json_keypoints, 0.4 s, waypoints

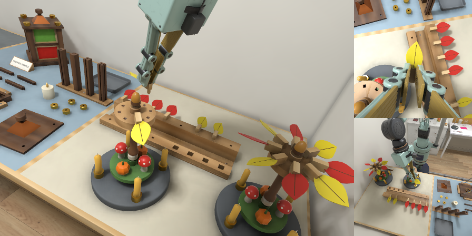R 765 20 257, 15 34 -93, 94 -35 2, 11. Camera 303 -232 512, 77 26 -58, 42 -90 15
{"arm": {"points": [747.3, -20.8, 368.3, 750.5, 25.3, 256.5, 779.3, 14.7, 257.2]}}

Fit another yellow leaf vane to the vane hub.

{"arm": {"points": [705.9, -12.5, 408.0, 684.0, 28.4, 296.9, 703.3, 33.6, 296.8]}}
